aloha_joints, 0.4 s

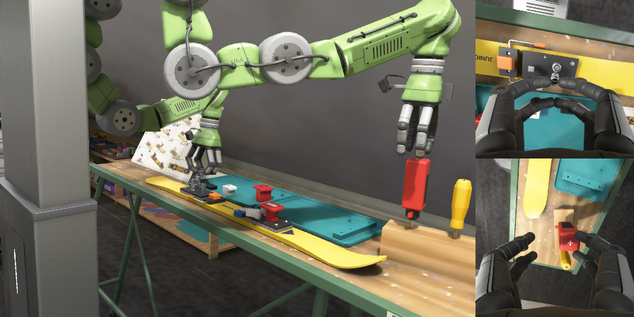R joints 34 5 82 25 116 152 67, 474 -464 1111, -2 2 -100, 96 27 -1, 61, tips 18 -38 146, 18 39 146, -18 39 146, -18 -39 146. L joints -5 -17 43 82 113 158 34, 401 166 929, -15 0 -99, -13 99 2, 8, tips 18 12 131, 18 -12 131, -18 -7 131, -18 6 131. Torso joints 828. Base. Camera -359 -856 1249, 65 73 -20, 75 -66 4
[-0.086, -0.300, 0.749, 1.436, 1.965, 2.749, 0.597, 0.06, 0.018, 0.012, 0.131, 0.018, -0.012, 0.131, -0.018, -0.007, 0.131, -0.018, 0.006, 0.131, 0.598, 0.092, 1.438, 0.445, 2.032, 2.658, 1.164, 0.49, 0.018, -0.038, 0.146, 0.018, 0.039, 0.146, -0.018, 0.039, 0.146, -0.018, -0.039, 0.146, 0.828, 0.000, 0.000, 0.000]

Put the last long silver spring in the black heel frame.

[-0.086, -0.272, 0.684, 1.457, 2.007, 2.700, 0.640, 0.00, 0.018, 0.010, 0.129, 0.018, -0.009, 0.129, -0.018, -0.003, 0.129, -0.018, 0.002, 0.129, 0.597, 0.093, 1.437, 0.444, 2.032, 2.658, 1.165, 0.49, 0.018, -0.039, 0.146, 0.018, 0.039, 0.146, -0.018, 0.039, 0.146, -0.018, -0.039, 0.146, 0.828, 0.000, 0.000, 0.000]
